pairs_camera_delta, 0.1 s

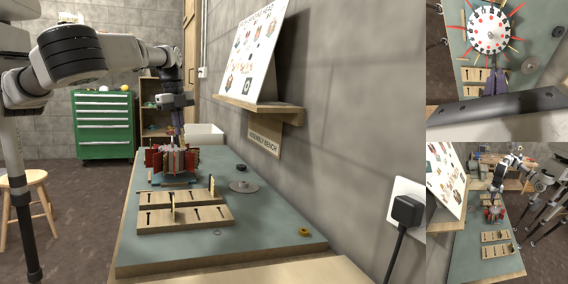R -107 -36 821, 12 97 22, 82 -22 53, 2. Base. Camera 377, 3 -97 -24

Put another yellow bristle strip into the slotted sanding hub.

position x=+2 y=+5 z=+5 rotation rx=+0.4 ry=-0.8 rz=-0.7 grip=-2 | base forward=+0 left=+0 turn_left=+0.0
